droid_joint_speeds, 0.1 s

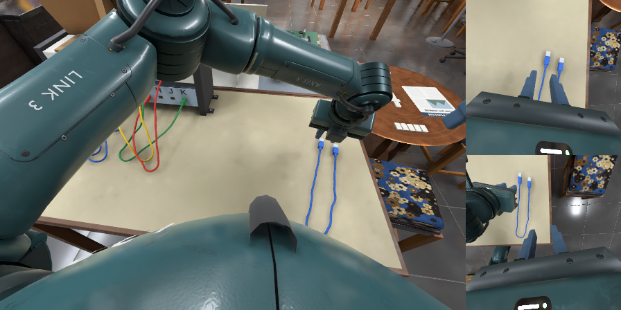R joints 114 73 -86 121 -76 101 -139, 373 -302 262, 17 4 -98, 17 -99 -1, 29. L joints 103 -18 -114 68 -92 62 -105, 488 -178 88, 39 -9 -92, -24 -97 0, 27. Torso joints 342. Base. Head 8 52. Camera 103 10 463, 61 9 -79, 14 -99 0

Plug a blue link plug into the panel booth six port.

[0.02, 0.00, 0.02, -0.01, 0.02, 0.03, -0.01, 0.74, -0.33, -0.02, 0.19, -0.22, -0.34, 0.14, -0.10, 0.75, -0.012, 0.000, 0.000, 0.00, 0.00, 0.00]
